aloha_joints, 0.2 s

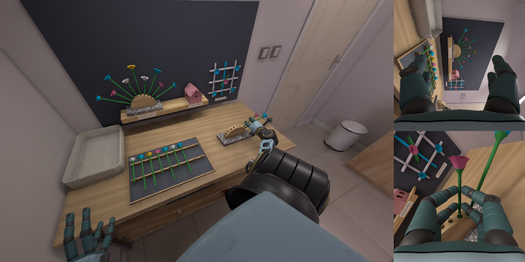R joints -1 17 75 78 62 -40 76, 308 -777 109, 72 -62 -30, -62 -38 -69, 3, tips 18 -9 131, 19 10 131, -19 10 131, -19 -9 131. L joints -31 31 -29 132 -98 -14 -70, 397 70 198, 89 -46 6, -2 8 100, 112, tips 19 66 131, 19 -66 131, -19 -66 131, -19 66 131. Torso joints 747. Base. Head -47 43. Camera 107 -62 653, 50 -53 -69, -73 -68 0
[-0.538, 0.548, -0.501, 2.297, -1.714, -0.242, -1.224, 1.00, 0.019, 0.066, 0.131, 0.019, -0.066, 0.131, -0.019, -0.066, 0.131, -0.019, 0.066, 0.131, -0.020, 0.305, 1.307, 1.355, 1.080, -0.706, 1.320, 0.03, 0.018, -0.009, 0.131, 0.019, 0.010, 0.131, -0.019, 0.010, 0.131, -0.019, -0.009, 0.131, 0.747, 0.000, 0.000, 0.000, -0.822, 0.754]

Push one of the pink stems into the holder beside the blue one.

[-0.538, 0.549, -0.501, 2.297, -1.714, -0.242, -1.223, 1.00, 0.019, 0.066, 0.131, 0.019, -0.066, 0.131, -0.019, -0.066, 0.131, -0.019, 0.066, 0.131, -0.017, 0.286, 1.305, 1.358, 1.086, -0.704, 1.321, 0.00, 0.018, -0.007, 0.130, 0.019, 0.007, 0.130, -0.019, 0.007, 0.129, -0.019, -0.006, 0.130, 0.747, 0.000, 0.000, 0.000, -0.821, 0.754]
